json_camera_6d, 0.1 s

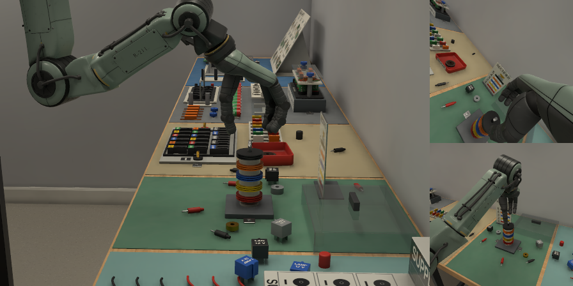R 72 -39 1280, 1 96 28, 95 -10 30, 60, tips 20 16 149, 28 95 150, 5 96 150, -16 96 146. Camera 515, 0 -96 -29
{"arm": {"position": [0.072, -0.039, 1.280], "rotation": [-0.313, -0.261, 0.913, 0.950, -0.100, 0.297], "gripper": 0.060, "thumb": [0.020, 0.016, 0.149], "index": [0.028, 0.095, 0.150], "middle": [0.005, 0.096, 0.150], "ring": [-0.016, 0.096, 0.146]}}

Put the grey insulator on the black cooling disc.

{"arm": {"position": [0.097, -0.058, 1.307], "rotation": [-0.235, -0.269, 0.934, 0.972, -0.068, 0.225], "gripper": 0.045, "thumb": [0.020, 0.023, 0.149], "index": [0.028, 0.089, 0.150], "middle": [0.005, 0.089, 0.150], "ring": [-0.016, 0.090, 0.146]}}
